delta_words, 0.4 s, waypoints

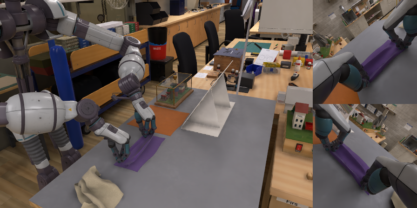R -173 635 810, -1 100 0, 98 1 -21, 0, tips 20 50 154, 30 60 154, 6 58 153. L -73 632 987, 0 100 0, -74 0 67, 0, tips 23 -46 154, 31 -63 155, 5 -60 154. Base. Camera 1506, -1 44 90, 100 3 0

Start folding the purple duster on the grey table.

R right 1 up 2t504521492i499488495m500497499 L right 1 up 1 away 1 tipaway 0t500479492i499515494m501506497 B500500500
